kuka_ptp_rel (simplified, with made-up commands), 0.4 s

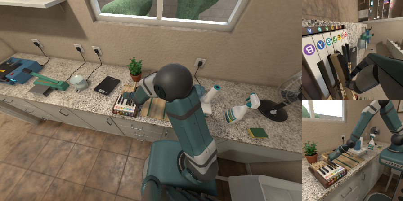R joints -49 33 119 -28 -57, 464 430 110, 69 2 -72, -1 100 2, 1, tips 16 34 124, 16 56 125, 7 45 62. Torso joints 698. Base. Head 10 56. Camera 10 186 757, 55 10 -83, 17 -98 0

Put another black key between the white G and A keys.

PTP_REL {A1 0.28, A2 -0.02, A3 0.01, A4 -0.30, A5 0.18}
GRIP(0.0)
